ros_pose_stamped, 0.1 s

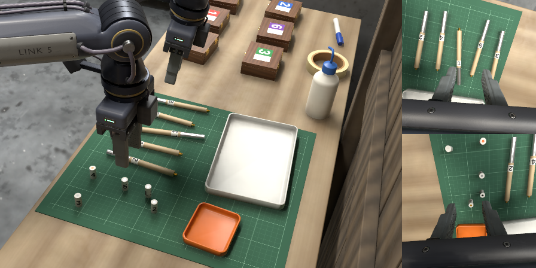R 545 110 135, 0 0 -100, 0 100 0, 38. L 539 334 147, -17 -3 -99, -15 99 0, 37. Camera 810 -440 717, -19 72 -66, 95 31 6
right_pose: {position: {x: 0.5446, y: 0.1098, z: 0.1347}, orientation: {x: 0.001, y: 1.000, z: -0.002, w: 0.001}}
right_gripper: {position: 0.0382}
left_pose: {position: {x: 0.5391, y: 0.3335, z: 0.1468}, orientation: {x: 0.075, y: -0.994, z: 0.007, w: 0.085}}
left_gripper: {position: 0.0375}

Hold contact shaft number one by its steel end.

right_pose: {position: {x: 0.5604, y: 0.1308, z: 0.1068}, orientation: {x: 0.001, y: 1.000, z: -0.001, w: 0.002}}
left_pose: {position: {x: 0.5799, y: 0.3268, z: 0.1165}, orientation: {x: 0.093, y: -0.991, z: 0.006, w: 0.101}}
